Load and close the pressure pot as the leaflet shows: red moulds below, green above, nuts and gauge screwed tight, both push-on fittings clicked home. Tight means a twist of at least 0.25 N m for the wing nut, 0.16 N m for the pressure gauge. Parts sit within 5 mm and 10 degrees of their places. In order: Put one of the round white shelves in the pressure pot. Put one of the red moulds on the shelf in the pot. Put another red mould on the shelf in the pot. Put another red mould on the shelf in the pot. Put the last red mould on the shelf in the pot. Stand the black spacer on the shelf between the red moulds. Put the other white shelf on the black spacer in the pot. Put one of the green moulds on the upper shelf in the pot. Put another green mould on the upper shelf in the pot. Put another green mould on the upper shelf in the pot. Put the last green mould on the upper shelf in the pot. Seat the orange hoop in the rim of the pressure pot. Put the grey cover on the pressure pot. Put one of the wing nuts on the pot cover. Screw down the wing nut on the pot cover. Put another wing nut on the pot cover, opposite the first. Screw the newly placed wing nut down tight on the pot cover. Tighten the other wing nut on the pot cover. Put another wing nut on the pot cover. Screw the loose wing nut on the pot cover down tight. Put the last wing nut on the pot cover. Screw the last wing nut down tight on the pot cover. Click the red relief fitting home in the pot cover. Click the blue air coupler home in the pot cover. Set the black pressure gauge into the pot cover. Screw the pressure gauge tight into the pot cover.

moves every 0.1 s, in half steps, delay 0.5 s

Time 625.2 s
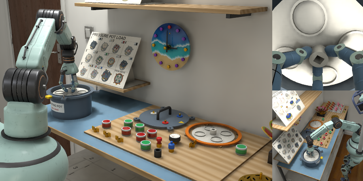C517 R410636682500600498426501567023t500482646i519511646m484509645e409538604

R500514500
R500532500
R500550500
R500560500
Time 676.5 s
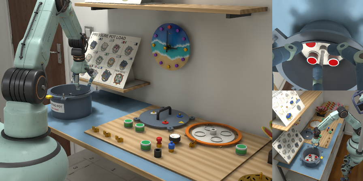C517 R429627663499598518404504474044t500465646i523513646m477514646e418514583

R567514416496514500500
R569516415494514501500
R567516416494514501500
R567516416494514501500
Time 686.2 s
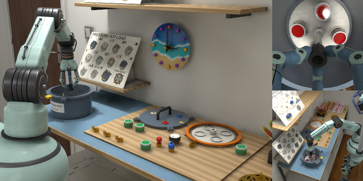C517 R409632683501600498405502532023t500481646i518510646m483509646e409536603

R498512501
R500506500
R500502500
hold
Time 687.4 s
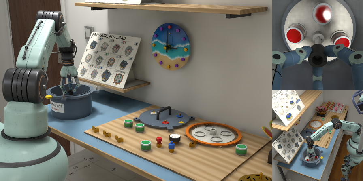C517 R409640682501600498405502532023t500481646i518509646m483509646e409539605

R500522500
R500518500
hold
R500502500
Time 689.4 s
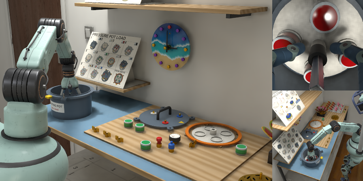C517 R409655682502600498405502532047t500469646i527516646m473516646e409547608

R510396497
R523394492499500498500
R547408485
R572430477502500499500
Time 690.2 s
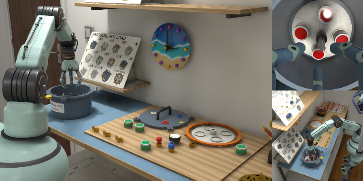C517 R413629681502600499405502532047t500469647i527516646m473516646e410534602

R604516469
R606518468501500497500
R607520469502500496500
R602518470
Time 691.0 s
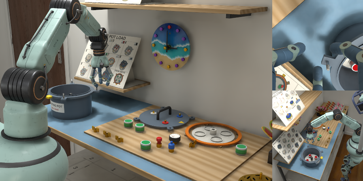C517 R456624668504600501405503532047t500469647i527516646m473516646e428526592

R604520469502500496500
R604518469
R602520470502500499500
R604520469503500498500
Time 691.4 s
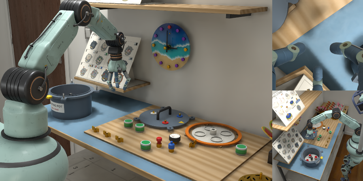C517 R478628661505600503405503532047t500469647i527516646m473516646e439528589

R602520470
R602522470
R598526470501500497500
R594528472
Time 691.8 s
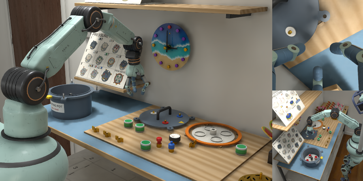C517 R501632654506600504405504532047t500469647i527516646m473516646e450534587

R575526478
R545524486
R520516495
R506506499
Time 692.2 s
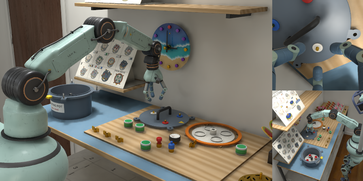C517 R524637648506600506405504532047t500469647i527516646m473516646e462544584

R502502499502502499500
R500500500
hold
B500499500
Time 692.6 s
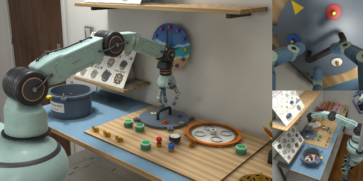C517 R537643643507600506405505532047t500469647i527516646m473516646e470557583

B500495500
B500491500
B500486500
B500482500
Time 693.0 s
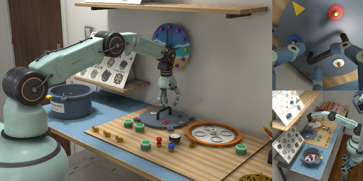C517 R538643643508599507406505533047t500469647i527516646m473516646e471558582

B500478500
B500474500
B500471500
B501468500
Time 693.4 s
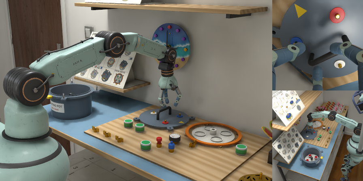C517 R539643642508599507406505533047t500469647i527516646m473516646e472558581

B501467500
B500464500
B500464500
B500463500
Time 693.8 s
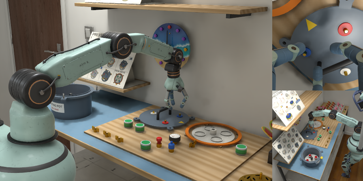C517 R547643635508599507406505533047t500469647i527516646m473516646e479558575

B501463500
B501463500
B500464500
B500466500
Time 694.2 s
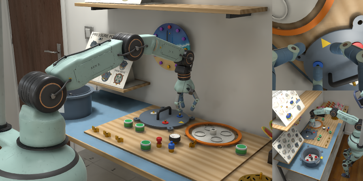C517 R558643625508599507406505533047t500469647i527516646m473516646e490558565

B500468500
B501471500
B501475500
B500478500
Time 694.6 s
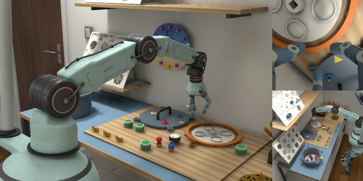C517 R570643614508599507406505533047t500469647i527516646m473516646e502558554

B500482500
B500487500
B500491500
hold
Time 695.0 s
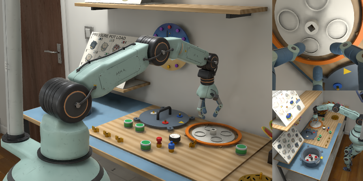C517 R580643605508599507406505533047t500469647i527516646m473516646e512558545

hold
hold
hold
hold
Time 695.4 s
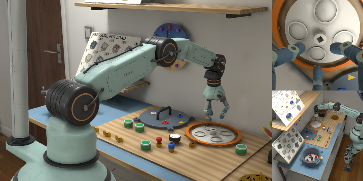C517 R585643600507599507406505533047t500469647i527516646m473516646e518558539

R500502500
R500514500
R498530501
R500548500500498500500
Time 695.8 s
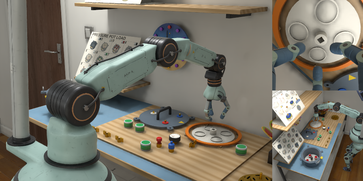C517 R586643600508599507406505533047t500469647i527516646m473516646e519558538

R501560502
R501556502
R498546501
R499534498
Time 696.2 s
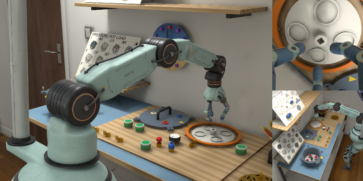C517 R586645599508599507406505533047t500469647i527516646m473516646e519558539

R500520500
R500510500
hold
hold
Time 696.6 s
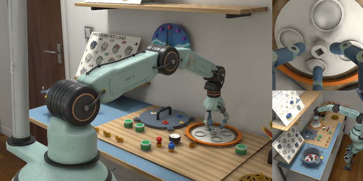C517 R586657600507599507405505532047t500469647i527516646m473516646e520565540

hold
hold
R501500502
hold
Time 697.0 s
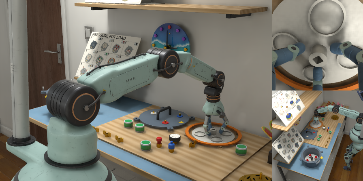C517 R585661600508599507405505532047t500469647i527516646m473516646e520568540

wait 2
Rt500505500i496497500m503498500
hold
Rt500506500m503498500
Rt500505500i496498500m503498500
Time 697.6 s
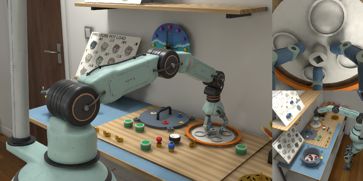C517 R585661600507599507405505532047t500469647i527516646m473516646e520568540

Rt500505500i496498500m503498500
Rt500505500i496498500m503498500
Rt500505500i496498500m504498500
Rt500505500i501500500
Rt500501500i501500500m504498501
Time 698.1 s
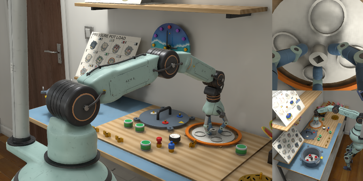C517 R585661600508599507405505532039t500474647i523513646m476514646e520568540

Rt500500499
Rm501499500
Rt500513494i486492493m513492493
Rt500521490i476486487m522487486
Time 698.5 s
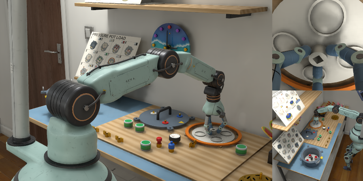C517 R585661600508599507405505532030t500479647i520512647m479512646e520568540

Rt500518492i479488489m519489488
Rt500519491i477486487m522487486
Rt500522488i474484483m526485482
R500500500
Ri474483483m525485483
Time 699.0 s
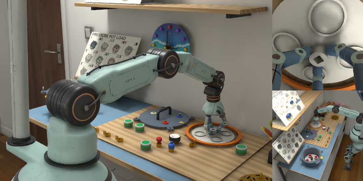C517 R585661600507599507405505532025t500482646i520511646m482510646e520568540

Rt500521489
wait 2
R500488500
R500476500
R500462500t500523487i472482481m527484481
R499456498t500521489i474483483m525485483
R500462500t500524487i470481480m528483480
R500478500t500527484i467480476m531481476
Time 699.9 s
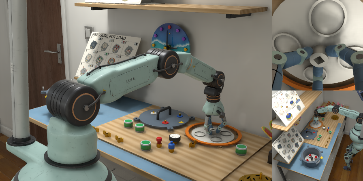C517 R585661600507599507405505532024t500483646i519512646m483510646e520569540

R500490500t500529481i464478472m534480472
hold
R500498500i465478472
Rt500529482
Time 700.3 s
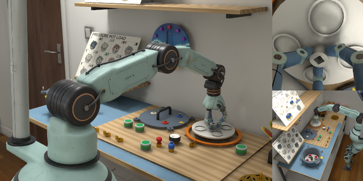C517 R585653600508599507405505532024t500483646i519511646m483510646e520564540

R498496501
R496478500
R486460503
R452456516
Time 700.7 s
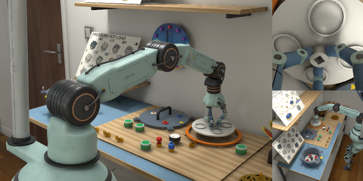C517 R585651600508599507405505532023t500484646i519511646m484510645e519562539

R417462528
R398466535
R396472536498500501500
R394474537
R394476537
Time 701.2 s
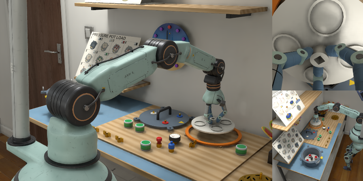C517 R584647600508599507405505532023t500484646i519511646m484510645e518558539

R396478536
R395480534
R395478534
R394476537498502501500
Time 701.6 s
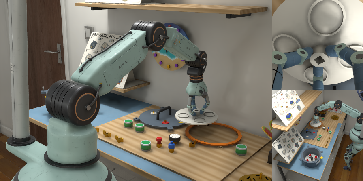C517 R564640607508599507405505532023t500484646i519511646m484510645e507543542

R396478536
R396480536
R398478535499500503500
R398480535
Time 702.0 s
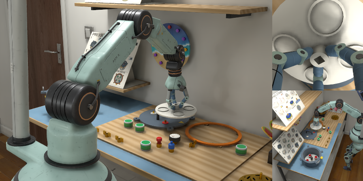C517 R542635615508599506405505532023t500484646i519511646m484511645e495534544

R394478537
R394478537
R394478537
R398478535498502501500
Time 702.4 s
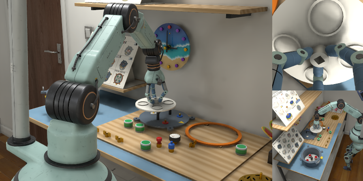C517 R518630623508600505406506533023t500484646i519511646m484511645e484529547

R396478536
R396480536t500528483i464478472m533479472
R396482536
R398482535
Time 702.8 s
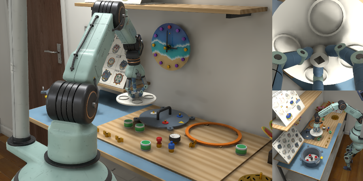C517 R495626631507600505406505533023t500484646i519511646m484511645e473527550

R398486535
R409492531
R435502523
R461508513
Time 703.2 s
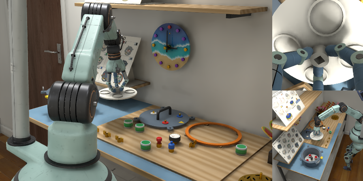C517 R473621639507600504406506534023t500484646i519511646m484510645e462530554

R484506504
hold
hold
hold
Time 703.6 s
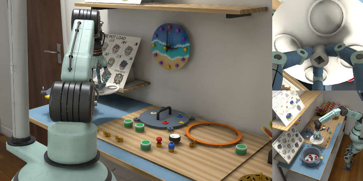C517 R451619646507600504406506533023t500484646i519511646m484510645e452536559

B500502500
B500505500
B500510500
B500516500
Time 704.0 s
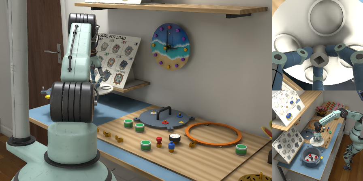C517 R446620648507600504406505533023t500484646i519511646m484510645e449539560

B500522500
B499526500
B499529500
B499532500
